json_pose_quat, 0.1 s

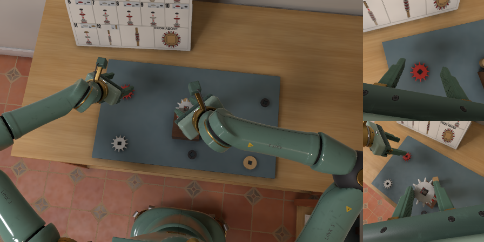R 498 13 277, 41 41 -81, 73 -69 2, 39. L 598 243 109, 50 -27 -82, -46 -89 1, 70. Base. Camera 274 -21 1125, 21 5 -98, 13 -99 -2
{"right": {"position": [0.498, 0.013, 0.277], "rotation": [0.114, -0.873, -0.379, -0.283], "gripper": 0.039}, "left": {"position": [0.598, 0.243, 0.109], "rotation": [0.073, 0.928, -0.224, 0.288], "gripper": 0.070}, "base": [0.000, 0.000, 0.000]}

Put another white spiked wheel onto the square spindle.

{"right": {"position": [0.498, 0.013, 0.275], "gripper": 0.000}}
